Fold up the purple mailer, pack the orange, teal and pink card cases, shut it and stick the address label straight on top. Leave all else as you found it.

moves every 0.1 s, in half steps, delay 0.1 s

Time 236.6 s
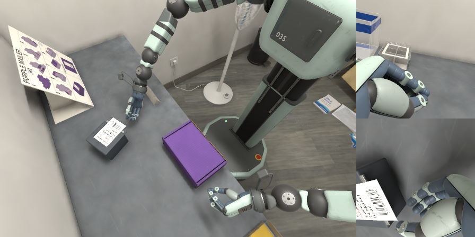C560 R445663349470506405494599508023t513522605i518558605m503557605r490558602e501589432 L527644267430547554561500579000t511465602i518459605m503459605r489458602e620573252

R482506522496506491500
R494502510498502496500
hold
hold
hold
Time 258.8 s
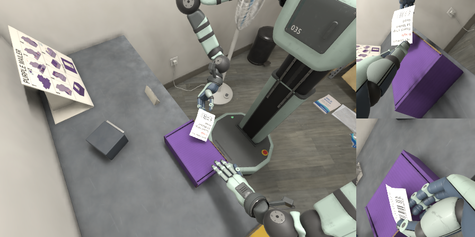C560 R530644345509511401429570501018t513524604i518555605m504554605r489555602e511579421 L547656275491598516551519416024t547413563i523380582m504372586r485378582e604565269

hold
hold
Ri500501500
hold
hold
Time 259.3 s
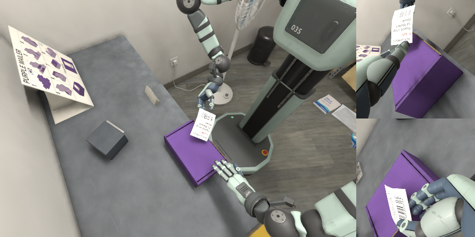C560 R530644345509511401429570501018t513524604i518554605m504554605r489555602e511579421 L547656275490598516551519416024t547413563i523380582m504372586r485378582e604565269

hold
R502500497499506497500 L497498501500498500500
R499500490499514494500 L494500498500496500500
R498498485498518492500i499500500 L489502498500496500500
R500498481496520491500 L486502496500494500500
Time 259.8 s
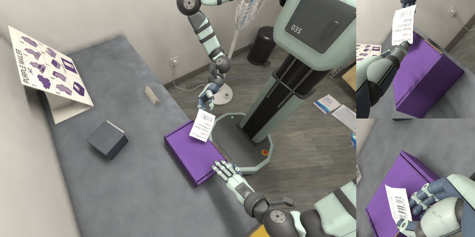C560 R530644344504510401430572504018t513524604i518555605m504554605r489555602e511580420 L546656275490598516553519417024t547413563i523380582m504372586r485378582e604565269

R499500478495524490500 L485500498500494500500
R498500477496526488500 L485502498499494502500
R499498476496528488500 L483502497499494502500
R498498473496530488500i501499500 L483502497500492500500
R498500473497530486500 L483502497500492500500
